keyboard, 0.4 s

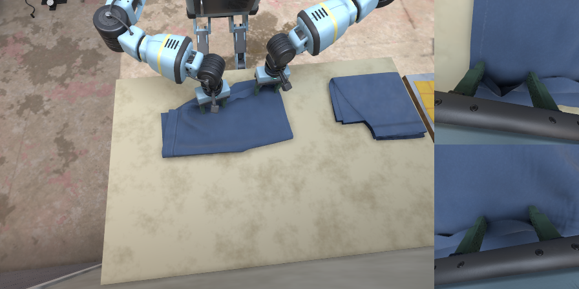R -13 713 419, 1 100 0, -95 1 -32, 70. L 194 714 496, 0 100 -1, -99 -1 -16, 69. Base. Camera 739, 0 94 35, 100 0 0

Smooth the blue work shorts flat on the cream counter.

R> a8 r1 w25 L> a1 r1 w26
